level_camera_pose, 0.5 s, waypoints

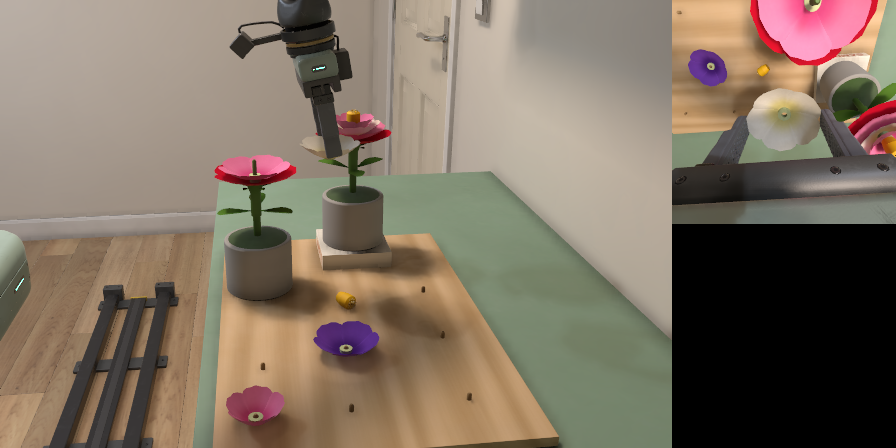R -10 250 932, 18 98 3, -14 -1 99, 76. Base. Camera 1275, 0 37 93, 100 0 0
R497562483518598503486499599076 B500500500

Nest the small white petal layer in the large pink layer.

R473560488517598504482499598076
